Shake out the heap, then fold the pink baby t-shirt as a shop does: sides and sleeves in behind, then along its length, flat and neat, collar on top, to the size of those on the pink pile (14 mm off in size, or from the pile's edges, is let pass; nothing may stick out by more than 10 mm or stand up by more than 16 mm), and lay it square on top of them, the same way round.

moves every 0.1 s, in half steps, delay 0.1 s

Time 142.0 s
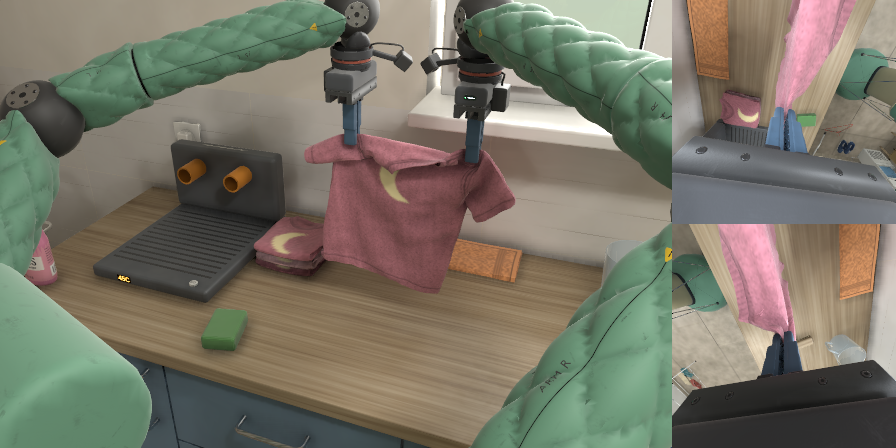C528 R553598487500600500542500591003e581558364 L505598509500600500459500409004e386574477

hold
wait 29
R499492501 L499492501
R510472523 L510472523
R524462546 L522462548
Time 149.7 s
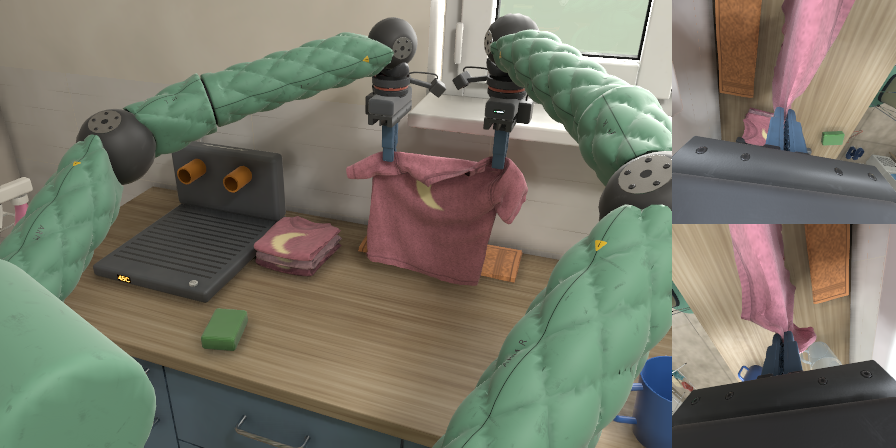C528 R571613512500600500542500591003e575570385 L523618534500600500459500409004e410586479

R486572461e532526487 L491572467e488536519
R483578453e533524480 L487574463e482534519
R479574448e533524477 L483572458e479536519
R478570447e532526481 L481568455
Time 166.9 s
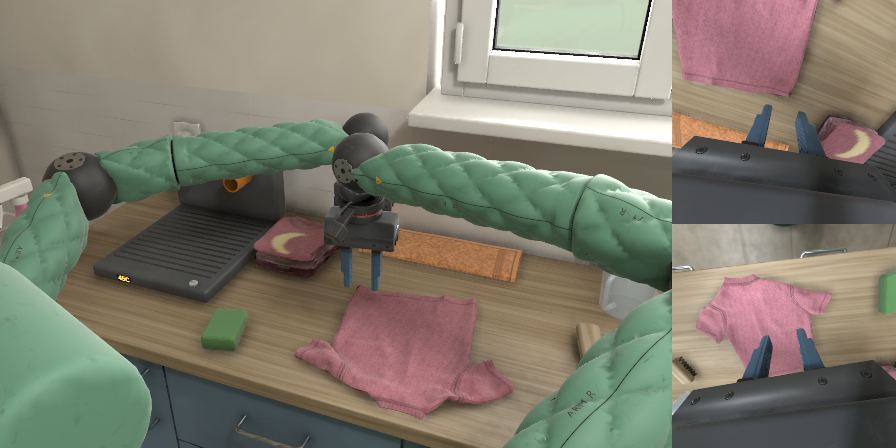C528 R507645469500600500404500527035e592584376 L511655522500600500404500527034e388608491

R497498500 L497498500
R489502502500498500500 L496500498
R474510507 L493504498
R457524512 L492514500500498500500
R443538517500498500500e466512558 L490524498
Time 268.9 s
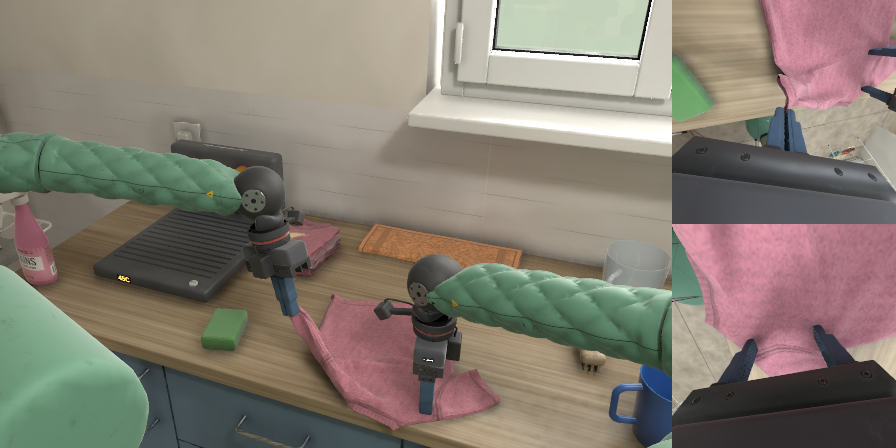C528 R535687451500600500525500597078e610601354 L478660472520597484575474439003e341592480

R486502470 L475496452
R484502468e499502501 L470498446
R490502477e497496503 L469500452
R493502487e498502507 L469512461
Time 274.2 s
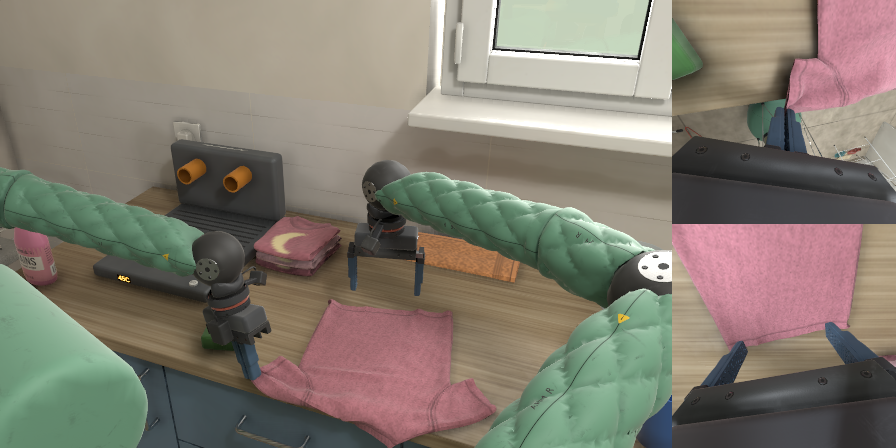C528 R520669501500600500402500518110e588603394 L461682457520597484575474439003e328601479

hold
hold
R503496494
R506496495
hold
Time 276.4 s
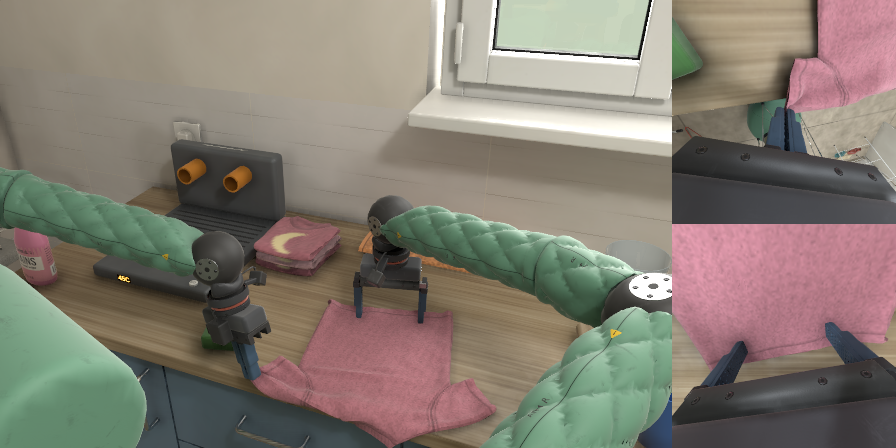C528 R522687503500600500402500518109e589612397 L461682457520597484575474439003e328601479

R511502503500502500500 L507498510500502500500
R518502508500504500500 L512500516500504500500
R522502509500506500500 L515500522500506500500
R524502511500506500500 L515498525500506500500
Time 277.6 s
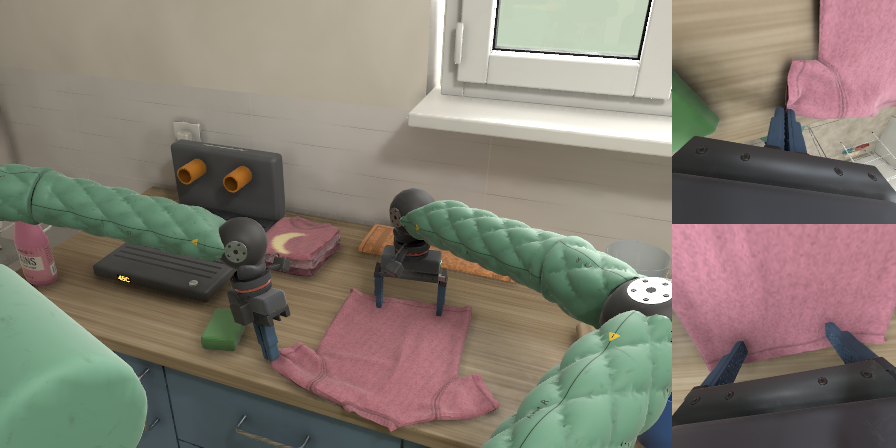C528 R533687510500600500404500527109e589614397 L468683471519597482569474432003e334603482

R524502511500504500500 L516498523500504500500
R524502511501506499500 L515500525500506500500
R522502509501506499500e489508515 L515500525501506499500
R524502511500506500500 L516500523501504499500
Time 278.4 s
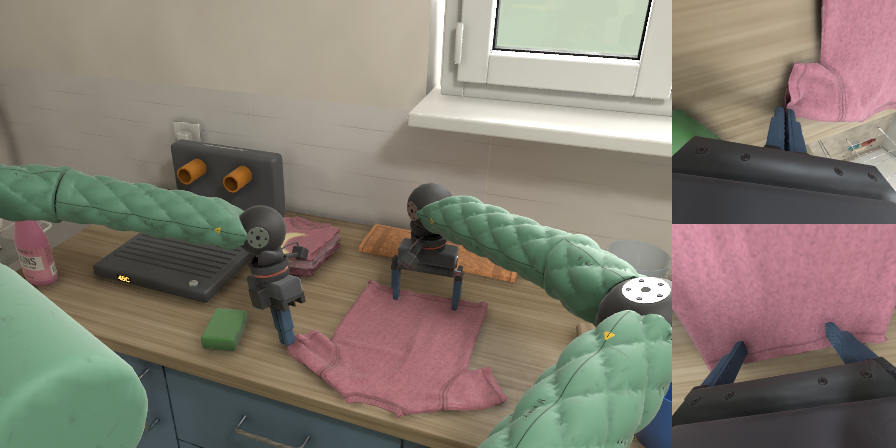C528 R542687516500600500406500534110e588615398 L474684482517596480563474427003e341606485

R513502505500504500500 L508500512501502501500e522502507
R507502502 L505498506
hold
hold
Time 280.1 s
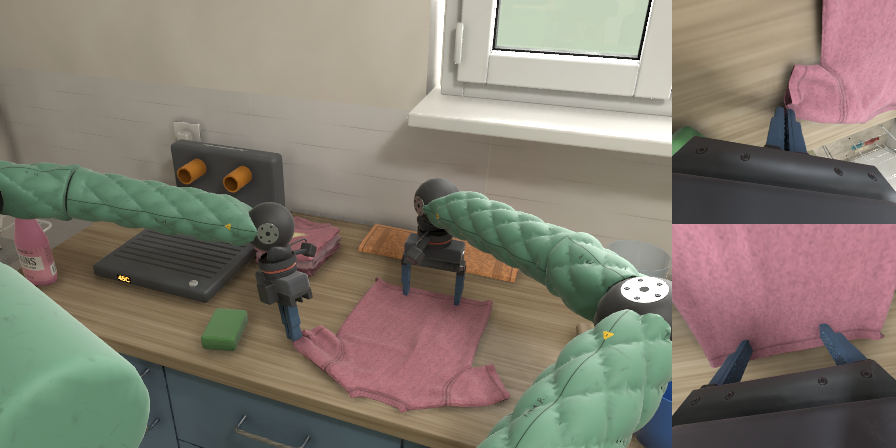C528 R545685518500600500407500537094e588614399 L477685485516597480562474426003e344606486

R473460506500504500500
R463474513500506500484e466494534
R448484521500506500500
R440488526500506500486
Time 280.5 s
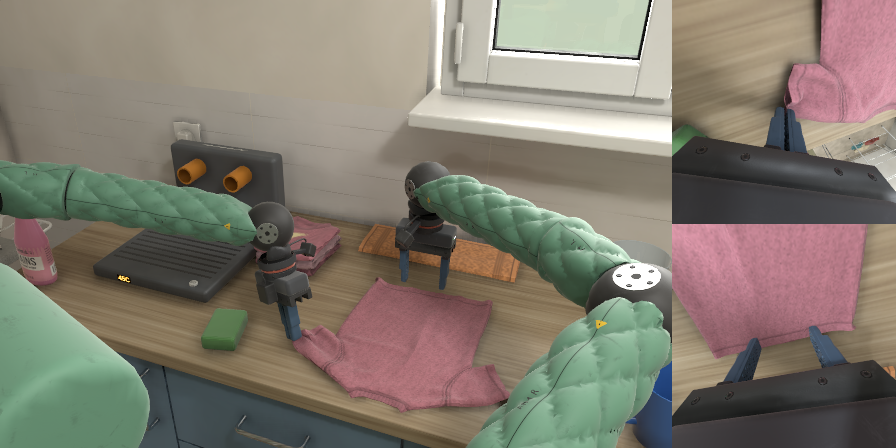C528 R539677520500600500408500540061e584610401 L477684485516597480562474426003e344605486

R435494524500506500500
R438496524500506500489
R441506525
R445520520500500500496e453520546
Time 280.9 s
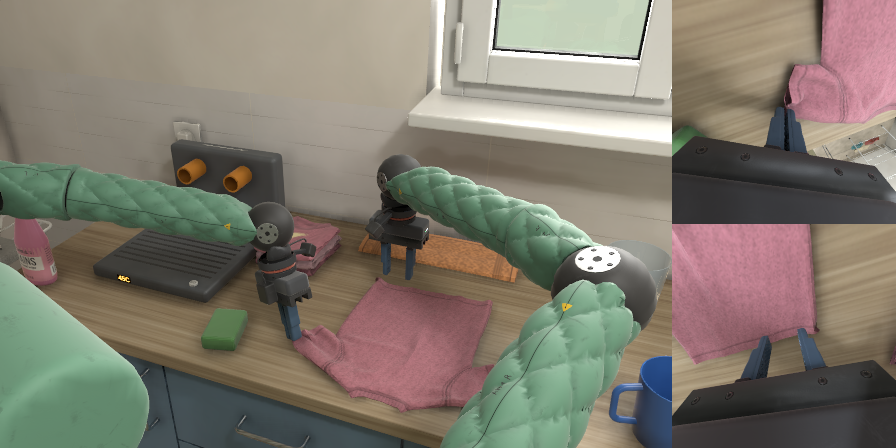C528 R526676526501600500410501544036e576609409 L477685485516597480562474426003e344606486

R463534513
R484538506
R497540500
R500532497
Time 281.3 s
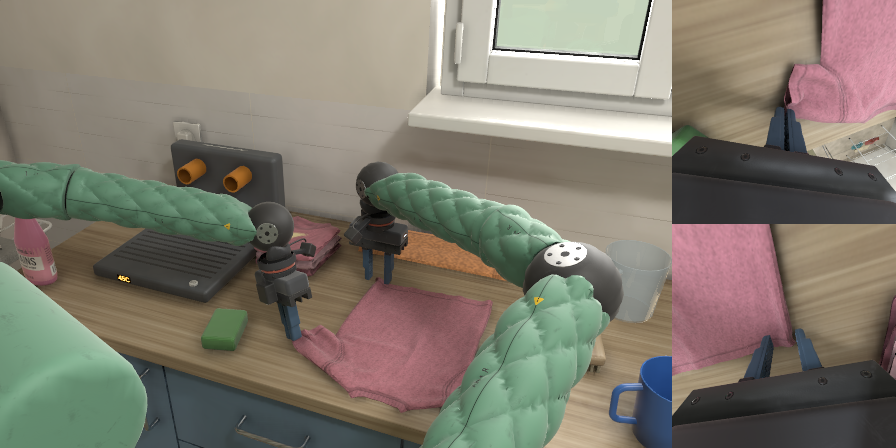C528 R518683529501600499410501544032e570612414 L477684485517597480562474426003e344605486

R502518496
hold
hold
R500502497501500501500
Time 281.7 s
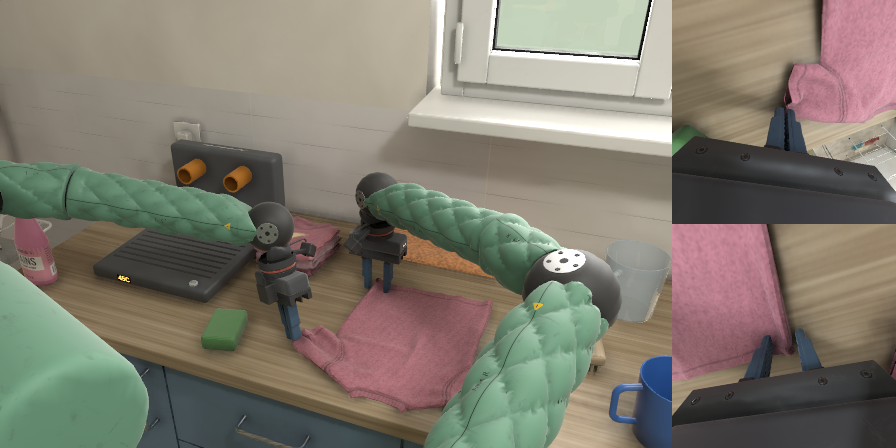C528 R518687529501600500410501544032e571614415 L477684485517597480562474426003e344605486

hold
hold
R503502497500500500497
hold
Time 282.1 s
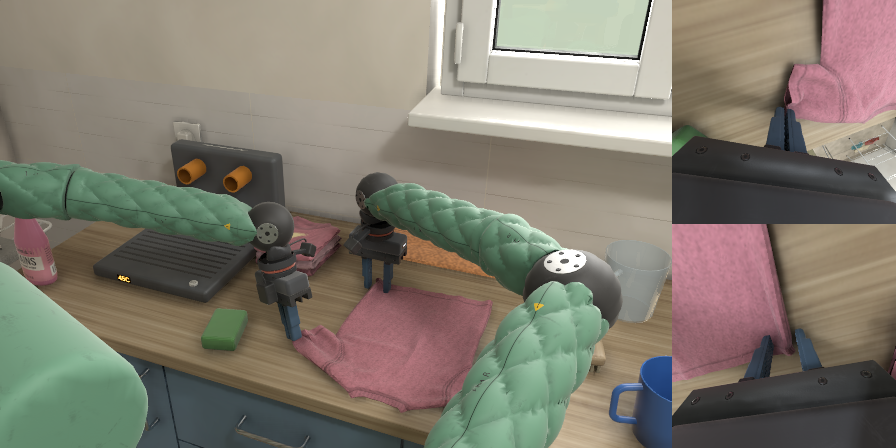C528 R518687529500600500410500544032e571614415 L477684485516597480562474426003e344605486

R504502496500500500492
R504502496501500501489
R506502495
R506502495501500501494
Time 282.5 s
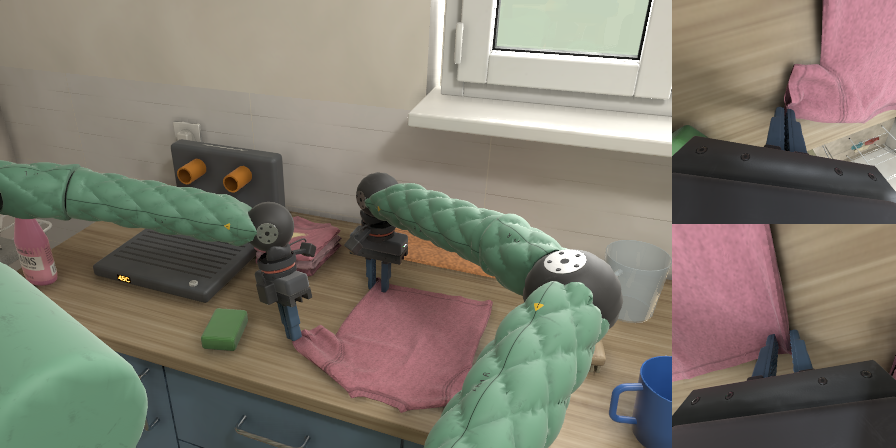C528 R519687529501600500410501544018e571614414 L477684485516597480562474426003e344605486

R506502495
R504502496500500500497
R506502495
R504502496500500500497
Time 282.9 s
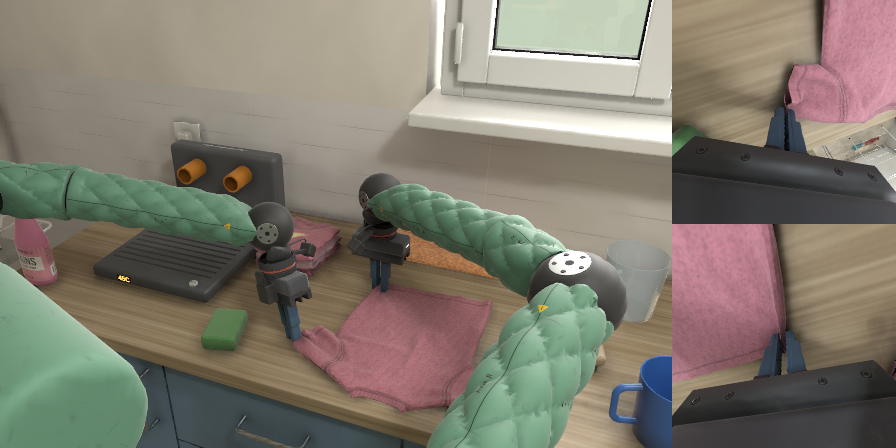C528 R520687529500600500410500544008e572614414 L477684485516597480562474426003e344605486

R507502496
R506502495
R506502495
R504502496
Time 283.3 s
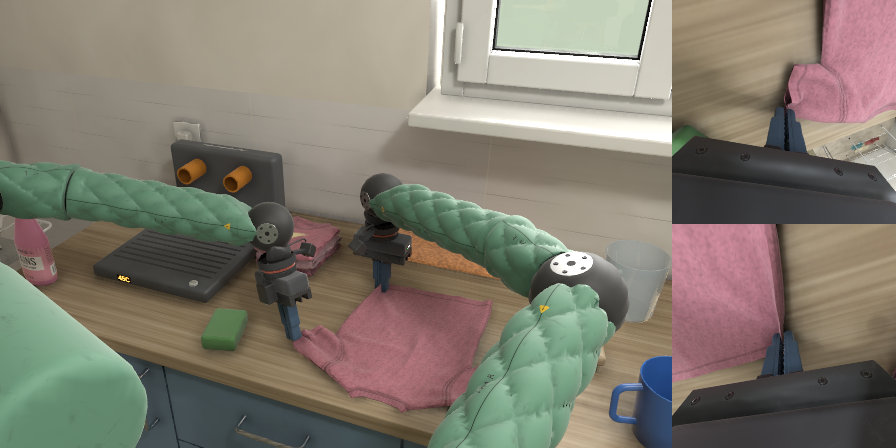C528 R520687528501600500410500544004e572614413 L477684485516597480562474426003e344605486

hold
hold
R503496497500500503500 L503486497500496500500
R504490496501500504500 L506472495501490501500
R506484495503500506500 L515458489506484503500
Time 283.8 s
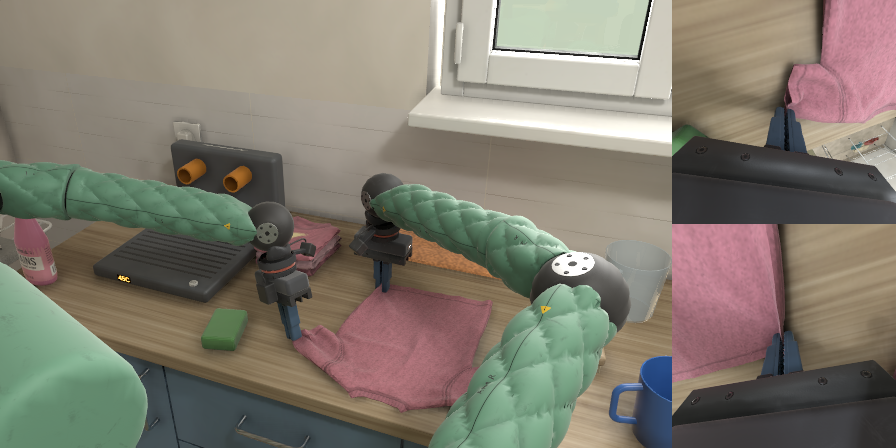C528 R521687528500600500410500544004e573615413 L477684485517597480563474426003e344605486

R506476495504498507500 L522452485507480505500
R507476493504498507500 L532452481505480506500
R507480493504500507500 L538458479504480504500
R507486493504500507500 L545466478504482504500e557468499
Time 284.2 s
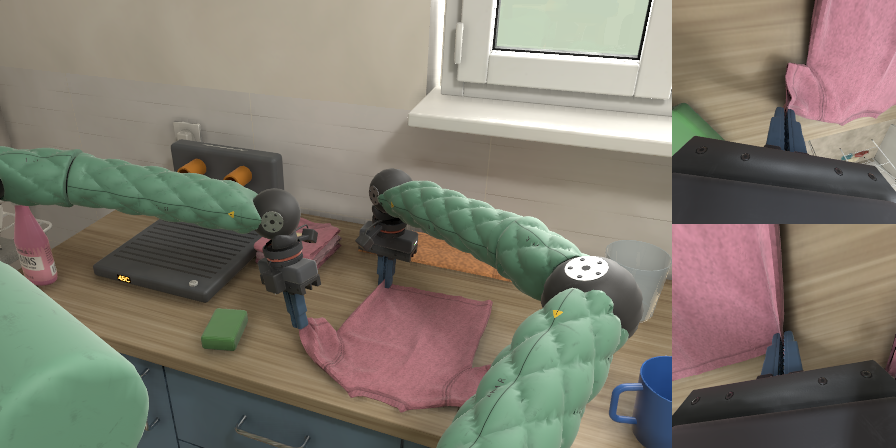C528 R522684528495600502410495543004e576614410 L481675483516598486572479434003e348598485

R510488493504498507500 L545472478504482504500e559470500
R510488493503498506500 L548476475504484504500e565474500
R510488493503500506500 L551480472504484504500
R510492493503500506500 L551486472503484503500
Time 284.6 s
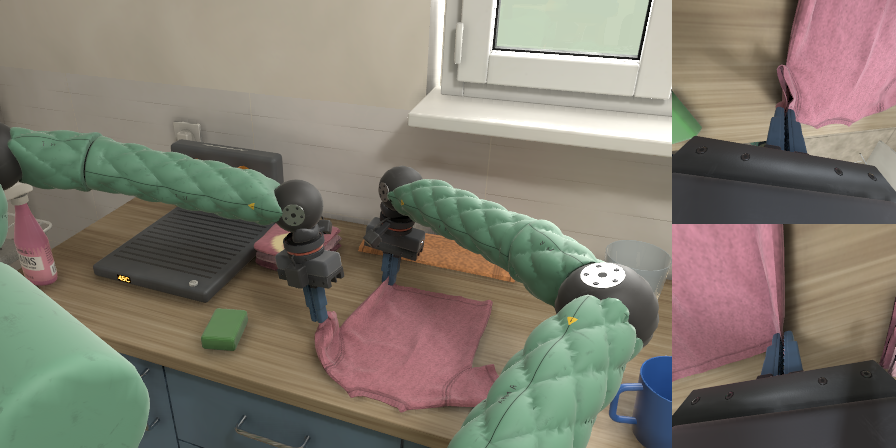C528 R524682527490599504410489543004e579615408 L490669479514599491581483444003e358590483

R513492493503500506500 L551490472501486504500
R512496492503500506500 L551492475501486504500
R509496492504498504500e506512497 L551496475503484503500
R509498492504498504500 L551500472503484503500
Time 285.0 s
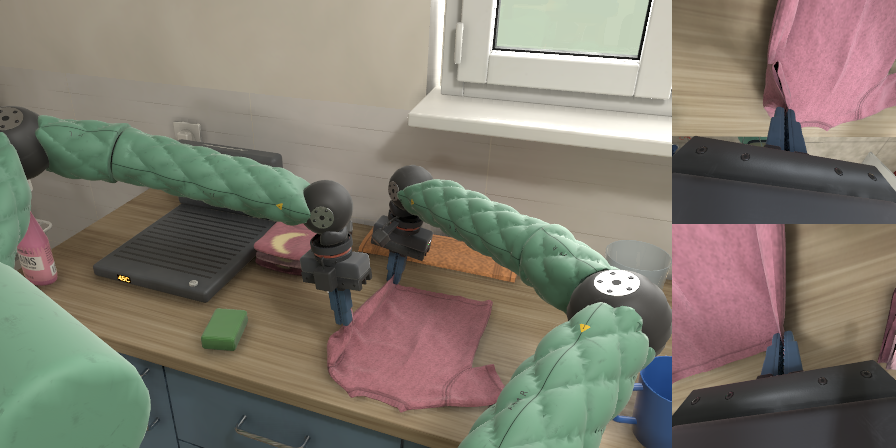C528 R526681526486599506411485542004e582616405 L501667474512599493587486453003e371585483

R510496493503500506500 L549502474504486504500
R510498493503500506500 L549506474503486506500e578492493
R509498495503500506500 L548510475501484504500
R507500493503500506500 L548514475501484504500
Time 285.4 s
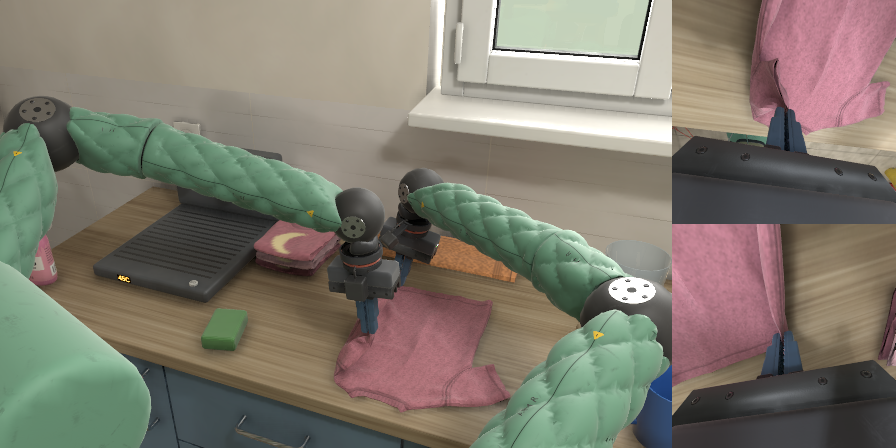C528 R528681525483598508411481541004e585617402 L512669468509600497592490463003e385580481

R509502495503500506500 L545520475501484504500
R507504496503498506500 L542526478501482504500
R506506495504498507500 L539530480503480506500
R503508494504500507500 L530536483503480506500
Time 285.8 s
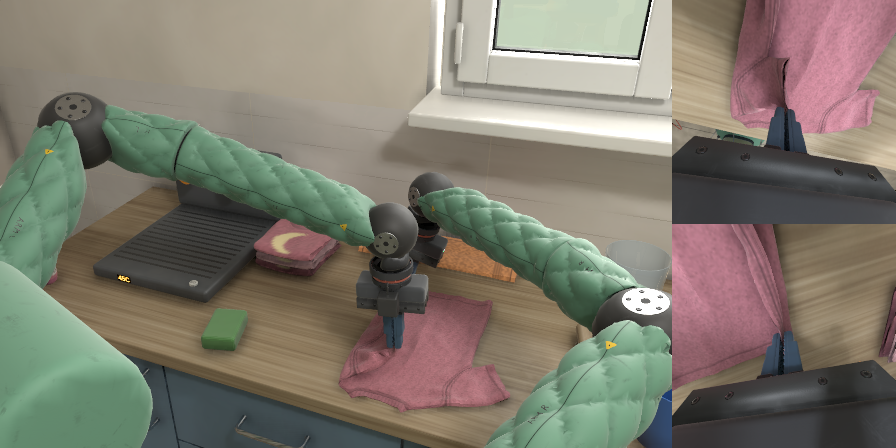C528 R531682524478597510412476540004e588619400 L522673464506600498597494475003e399579478

R503508494504500507500 L523540487503480506500
R500506497503498506500 L513536491501482504500
R499504499503498506500 L506530495500486503500
L500514497501492501500
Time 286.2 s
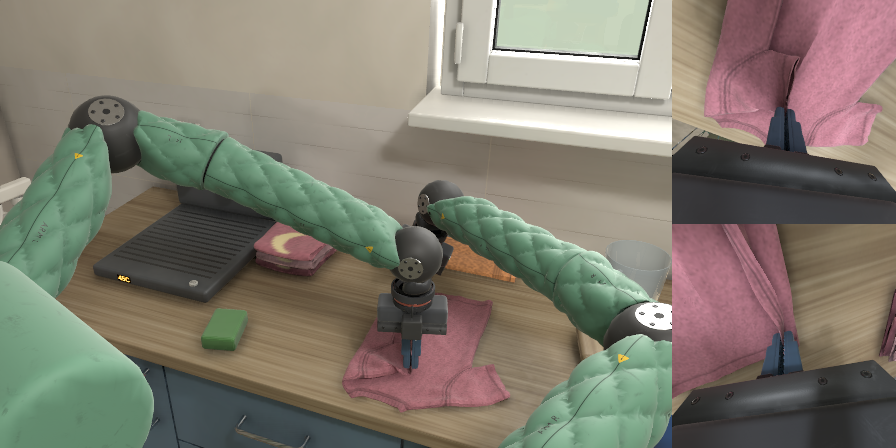C528 R532684523473596512413470539004e591623397 L528682461501600500599499489003e410580476

R496500498
hold
hold
hold
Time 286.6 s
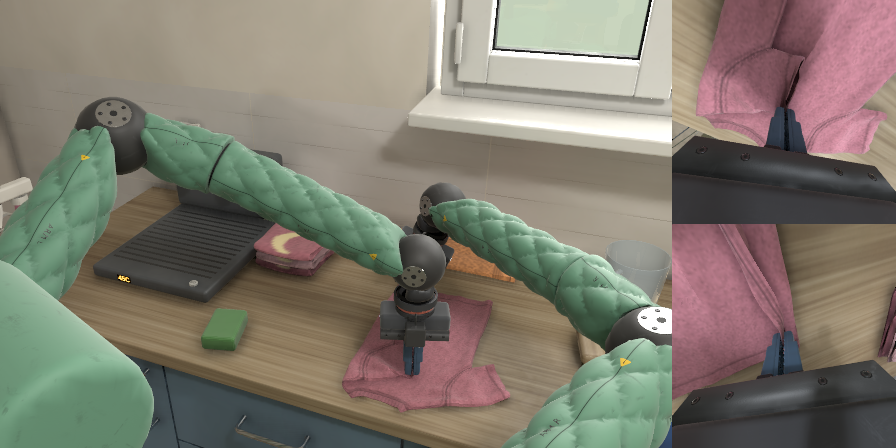C528 R532685523472595513413469539004e591624397 L529684461500600501600500492003e412580476

hold
R496498501 L497498500
L496498501
R494496500
hold
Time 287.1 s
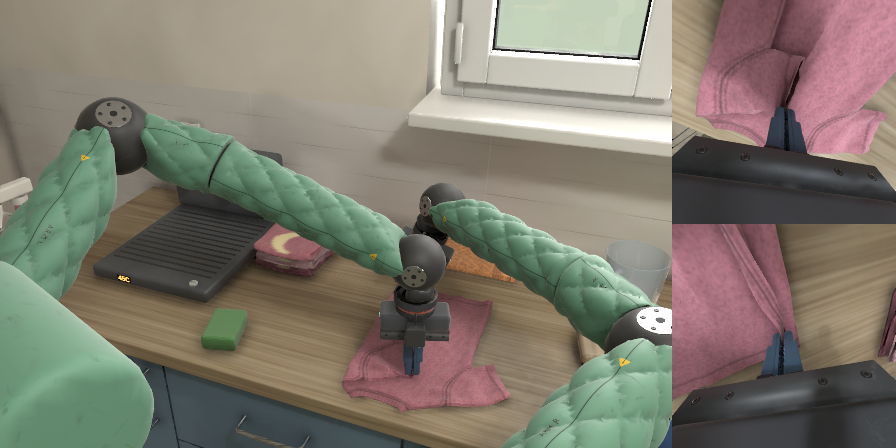C528 R532685523472595513413469539004e591624397 L528684461500600501600500492003e412581476

hold
hold
R499498499500500500504 L496496498500500500505
hold
R497496500500500500505 L497498500500500500507
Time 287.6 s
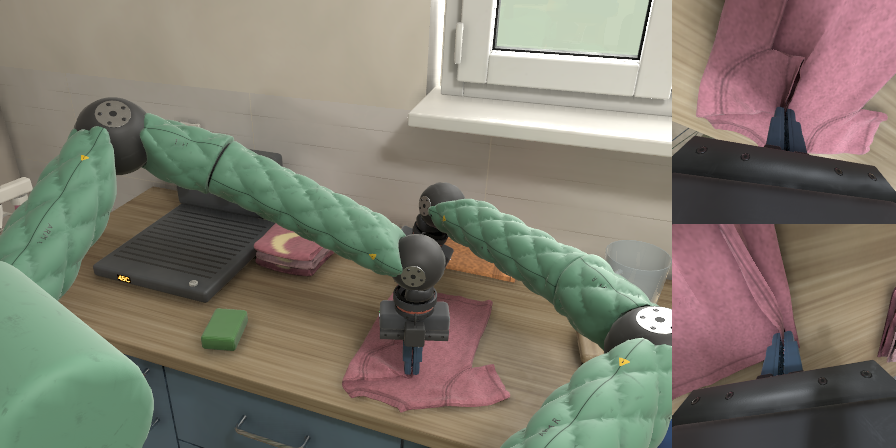C528 R532685523472595513413469539005e591624397 L528684461500600501600500492003e412581476

R496496498 L499498499
R496496498499500499506 L499498499499500499505
hold
L496496498500500500500
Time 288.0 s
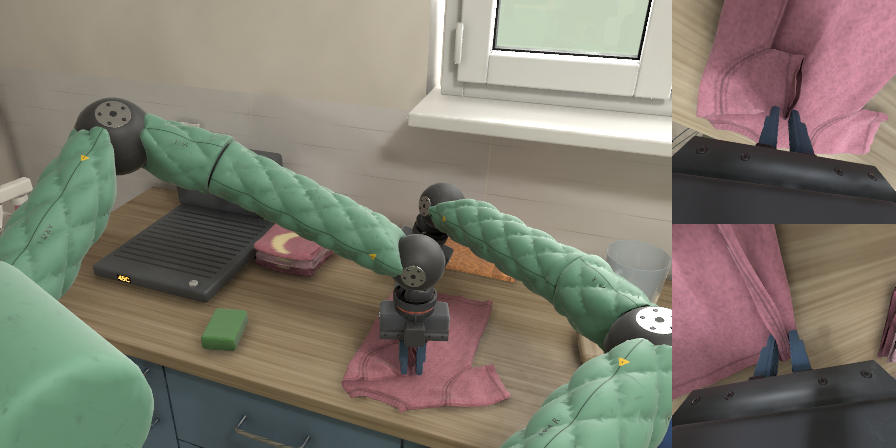C528 R531685523472595512413469539016e591624398 L528684461500600500600500492015e412581476

R499498499
hold
hold
hold
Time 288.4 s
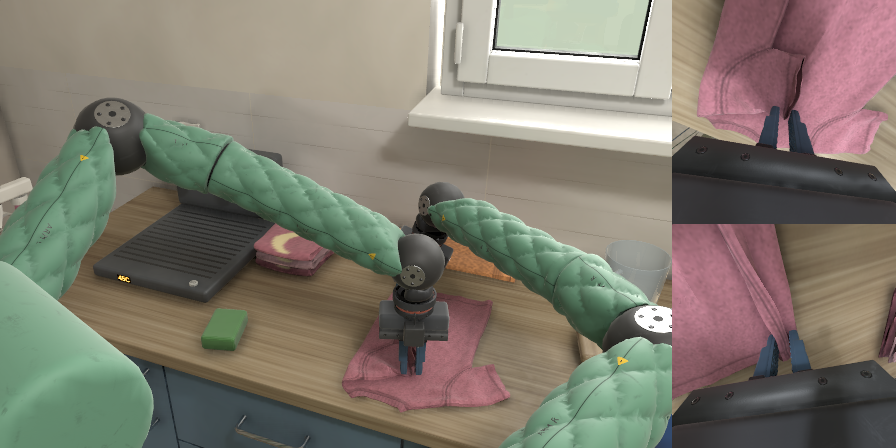C528 R532685523472595512413469539016e591624398 L528684461500600500600500492015e412581476

R506496495 L504498499
R516496491 L511498498
R525496485 L517496498e526514498
R526496484 L517494498
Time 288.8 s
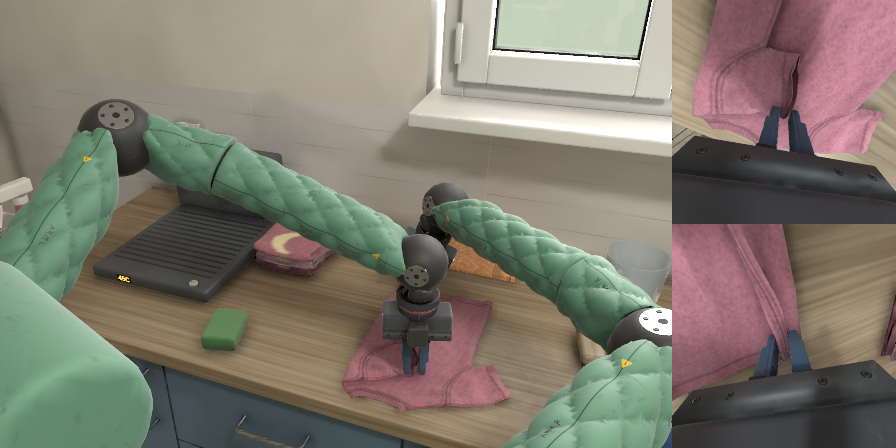C528 R534685522472595512413469539016e592624396 L530684461500600500600500492015e413581476

R519490488 L511488498
R509480495e496498504 L506482497
R501466499 L501468499
R500456497 L499458499
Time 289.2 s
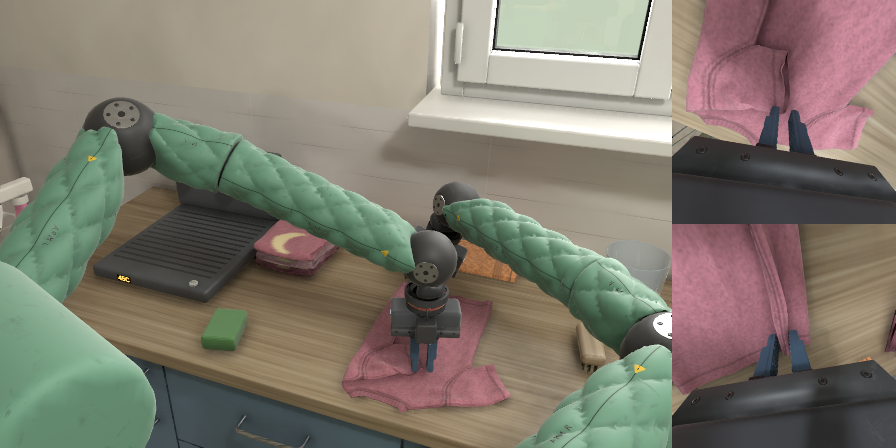C528 R538683520472595512413469539016e594623394 L533682460500600500600500492015e415580475

R500456497 L499456499
R500466497 L499466499
R499480499 L500480500
hold
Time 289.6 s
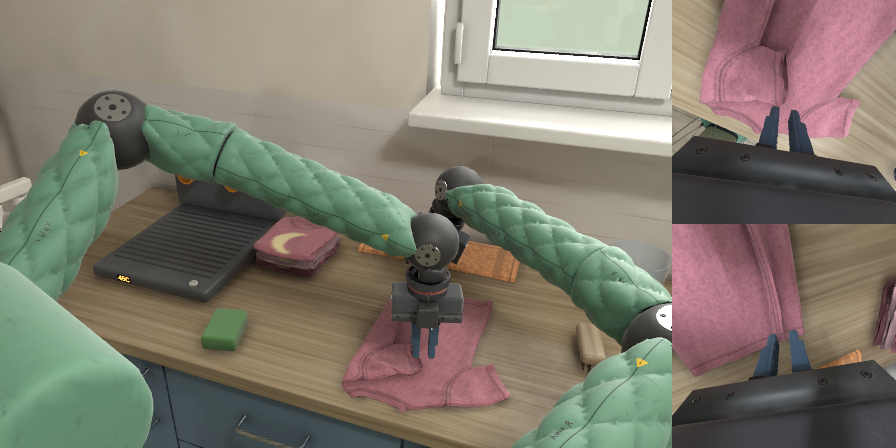C528 R538675520472595512413469539016e594620393 L533674460500600500600500492015e414577474

L499496499
hold
hold
hold
R496494498 L496496498
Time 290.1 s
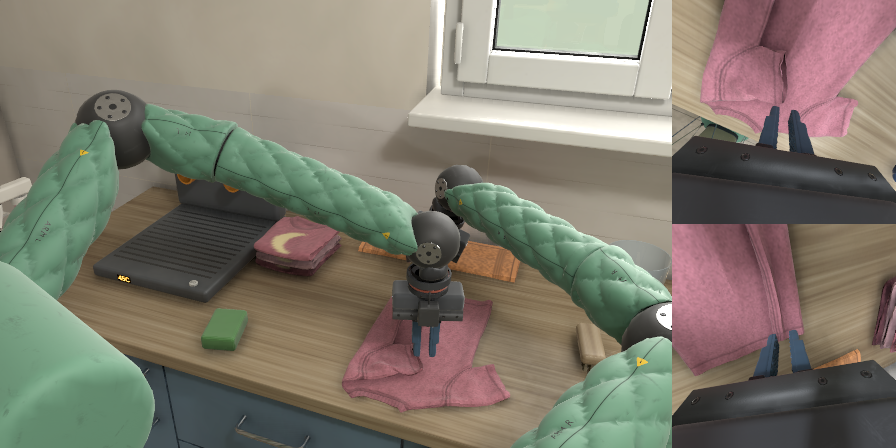C528 R538675520472595512413469539016e594620393 L533674460500600500600500492015e414577473

R497494497
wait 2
R497496500
hold
R506492495500500497503 L490492501500502500503
R520482487499500496500 L479482506500504500500
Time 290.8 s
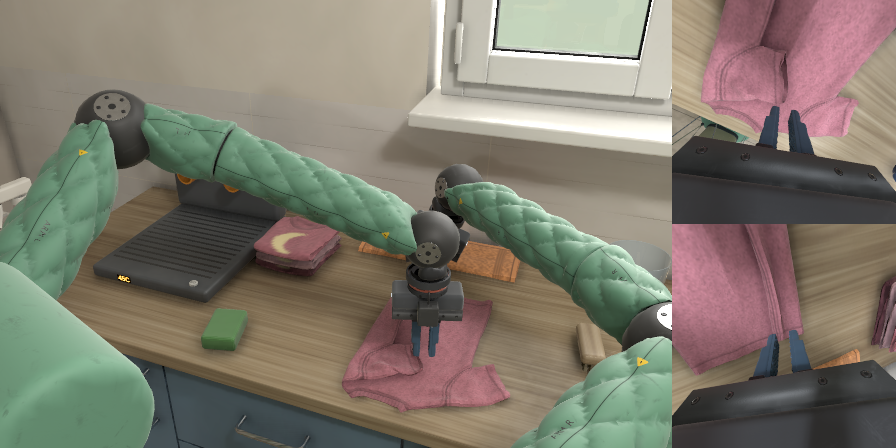C528 R538674520472595512413469539016e594619393 L533674460500600500600500492015e414577474

R540468479498500491505 L465470516500508500503
R558458471496500487500e505478487 L454460526500514500500
R569456466494500484500e505472485 L449456533500516500503
R572458463491500484500e503476486 L452460536500516500500
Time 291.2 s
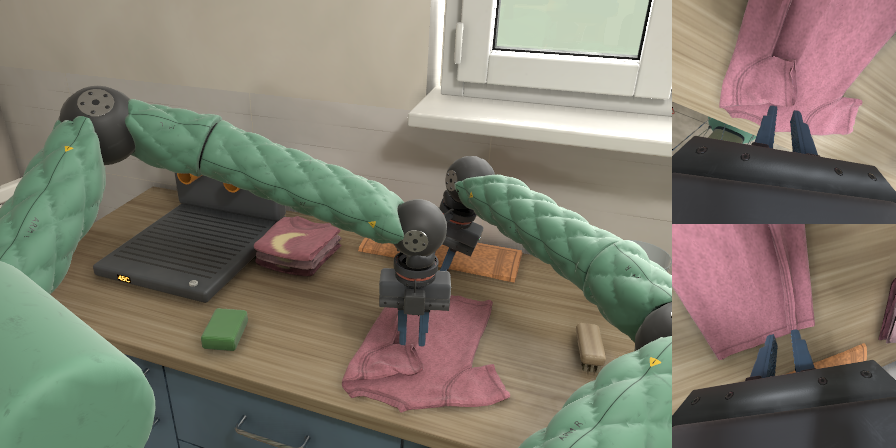C528 R547669516478597511412475539021e596615389 L527669464500600500599500486021e406575475

R574464462492500486504e508486482 L459468538500516500500
R572468458493500487500e511490479 L466476540500514500500
R573472446495500488500e518490467 L474478546500512500503
R571470432496500490500e526490452 L478480553500510500500
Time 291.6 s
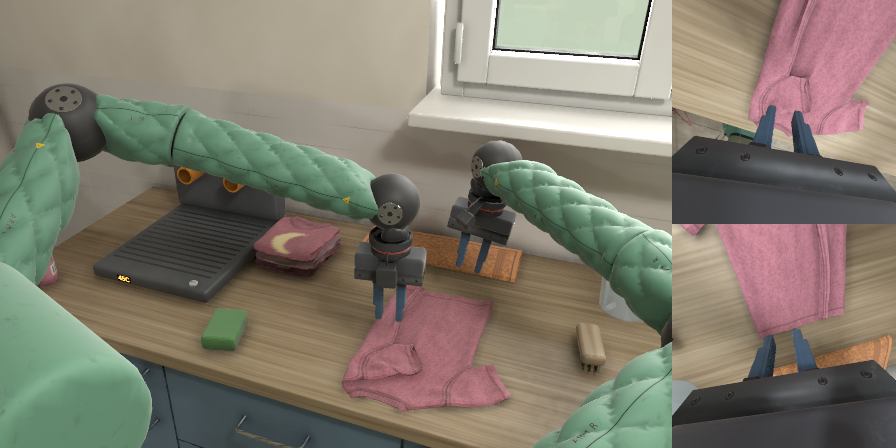C528 R562662508488599506409486540025e599610381 L518662472500600500597500475024e395575477

R565472421496500490503 L482482557500510500500
R559474416496500490500 L488484563500510500500
R543480417493500490500 L496486566500510500503
R526484422493500490500 L503490565500510500500
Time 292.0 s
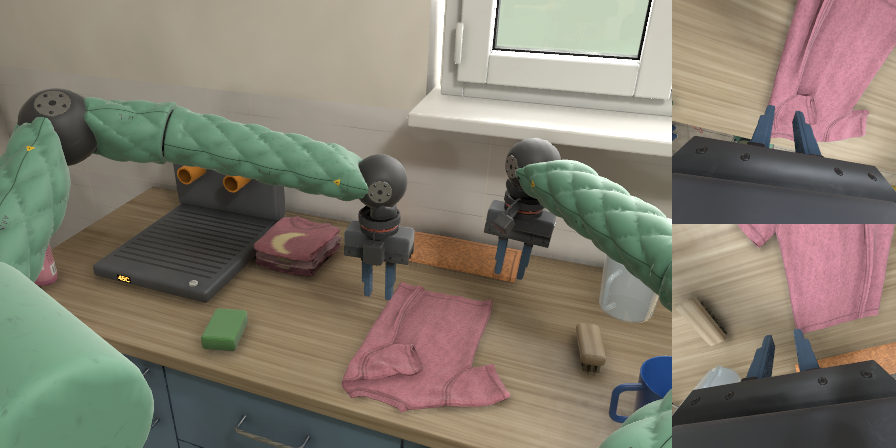C528 R577657493495600503409494541028e607607366 L515659484500600500595500467027e390578479

R503490429496498493500e514496460 L516492559503508500500e535524508
R483494431499492496500 L530492556503506500500e551522505
R472494431499488499503 L550490549500504500500e571528503
R465498426497488500500 L569492548
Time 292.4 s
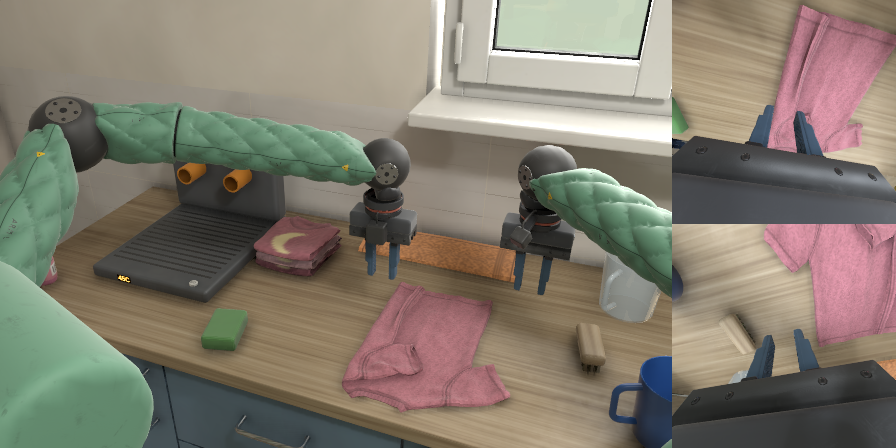C528 R580655477500600501408500538028e612605354 L519657498500600500592500462030e394581480

R463498425499486501500 L583494543501502499503
R463496425500486500500 L590494539501504499500
R465496429500486500500e511508462 L591496528
R467496441499484501500e508504471 L586496516501502499500
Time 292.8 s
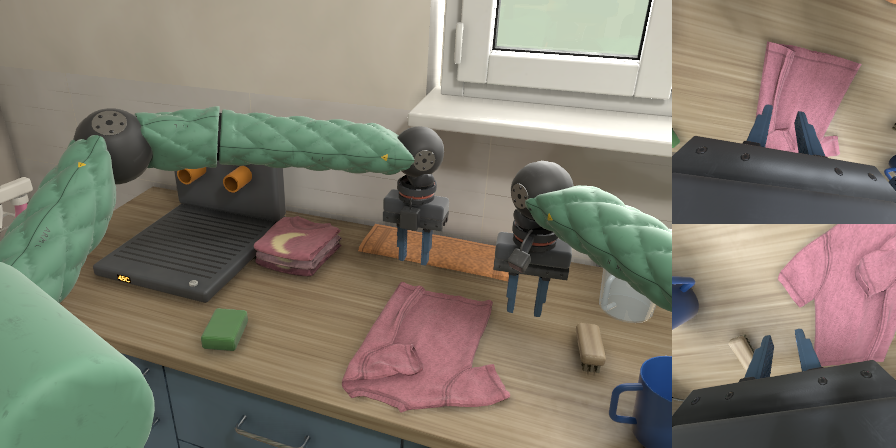C528 R573655461500600501404500529031e616607342 L536657507500600499591500460033e412587479

R468500451499480501500 L582498506
R468504459499478499500 L584500496
R472508469499480499500 L575504490
R477506481499484501500 L561502487
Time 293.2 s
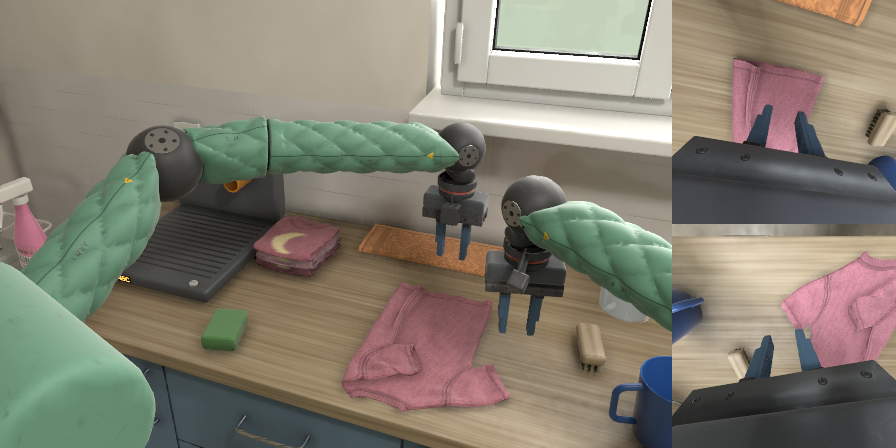C528 R567656451501600500401501516031e617608335 L554657510500600499591500459033e431593475

R484504488499488501500 L537500490
R490500495 L514498495
hold
hold
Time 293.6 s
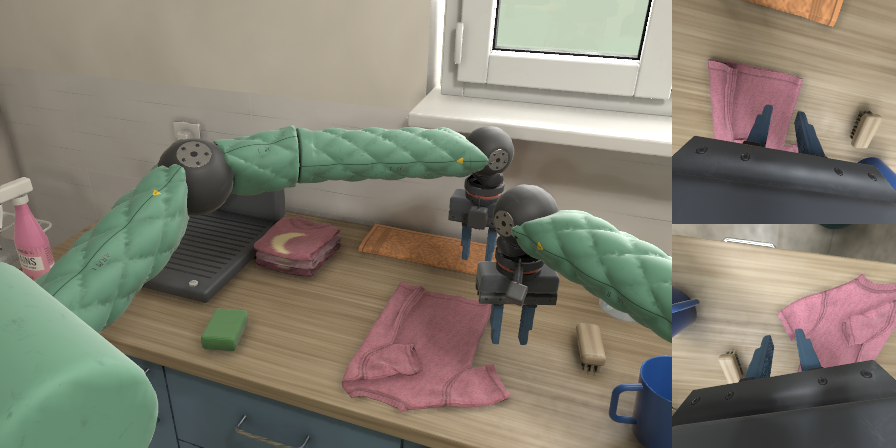C528 R564658448500600500400500507031e618608334 L564658508500600500591500459033e441596471

hold
hold
hold
R500498500
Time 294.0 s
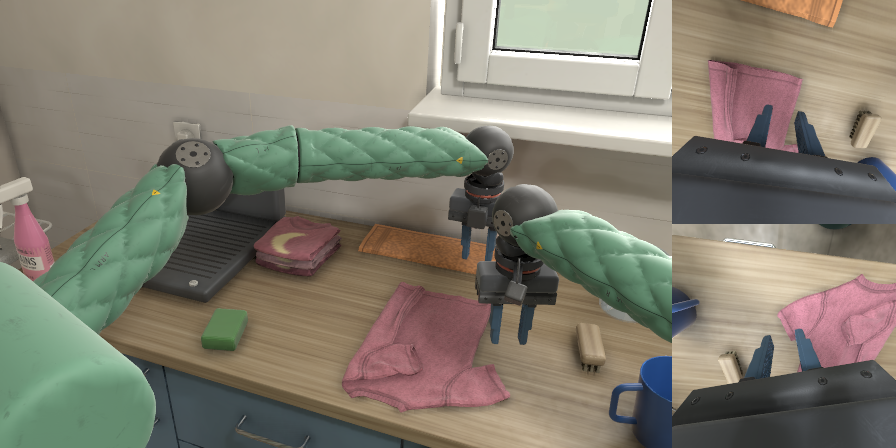C528 R564658448500600500400500507031e618609334 L564657508500600500591500459033e441595471

hold
hold
hold
R497508500500498500500 L503508497
